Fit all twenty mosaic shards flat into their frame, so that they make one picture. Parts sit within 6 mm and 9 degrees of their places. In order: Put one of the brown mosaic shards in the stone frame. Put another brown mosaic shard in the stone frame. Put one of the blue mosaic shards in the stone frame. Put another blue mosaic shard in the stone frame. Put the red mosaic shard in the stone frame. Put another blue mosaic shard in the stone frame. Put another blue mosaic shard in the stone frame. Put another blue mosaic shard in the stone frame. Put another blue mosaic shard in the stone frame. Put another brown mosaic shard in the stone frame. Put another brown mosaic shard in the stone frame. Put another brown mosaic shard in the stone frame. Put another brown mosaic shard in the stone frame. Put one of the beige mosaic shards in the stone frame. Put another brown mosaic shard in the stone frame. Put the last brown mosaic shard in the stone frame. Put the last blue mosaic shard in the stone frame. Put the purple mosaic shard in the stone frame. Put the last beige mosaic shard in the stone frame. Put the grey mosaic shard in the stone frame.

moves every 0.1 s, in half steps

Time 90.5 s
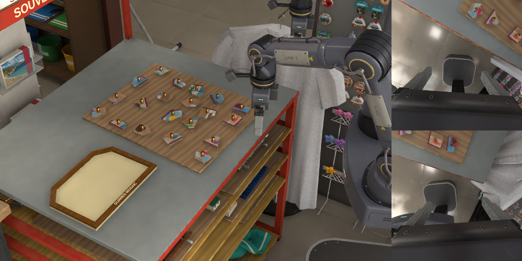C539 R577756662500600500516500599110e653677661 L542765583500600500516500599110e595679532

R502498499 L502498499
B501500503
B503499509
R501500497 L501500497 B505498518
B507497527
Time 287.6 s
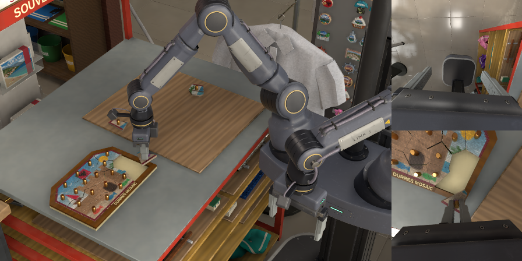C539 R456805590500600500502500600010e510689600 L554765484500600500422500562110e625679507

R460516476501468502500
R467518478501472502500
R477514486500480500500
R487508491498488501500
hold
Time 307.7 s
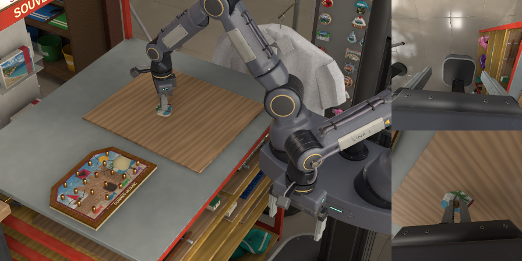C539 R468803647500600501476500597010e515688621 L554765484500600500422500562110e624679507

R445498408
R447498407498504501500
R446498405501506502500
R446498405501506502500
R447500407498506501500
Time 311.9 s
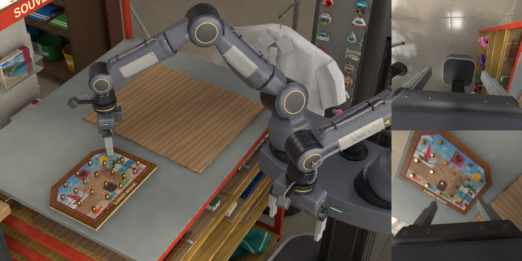C539 R432784583500600500487500599095e503695597 L554765484500600500422500562110e625679507

R489444460
R492464473
R496478485
R500490494
hold
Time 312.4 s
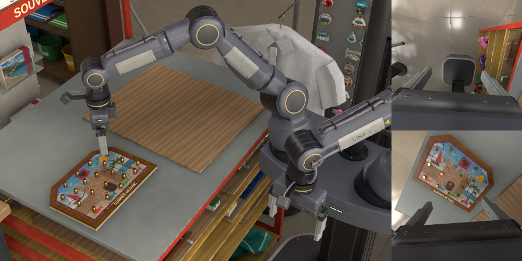C539 R430777578500600500487500599110e504695594 L554765484500600500422500562110e625679507

hold
hold
hold
hold
hold
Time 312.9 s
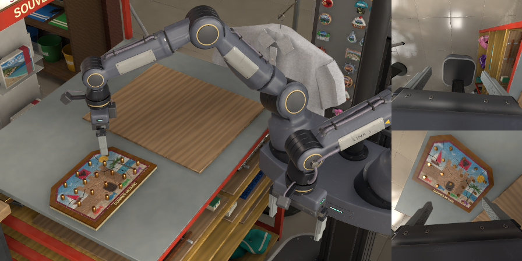C539 R430777578500600500487500599110e504695594 L554765484500600500422500562110e625679507

hold
hold
hold
hold
hold
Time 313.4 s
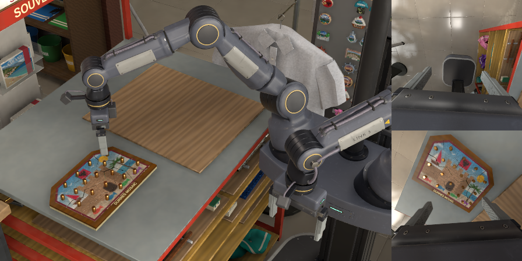C539 R430777578500600500487500599110e504695594 L554765484500600500422500562110e625679507

done
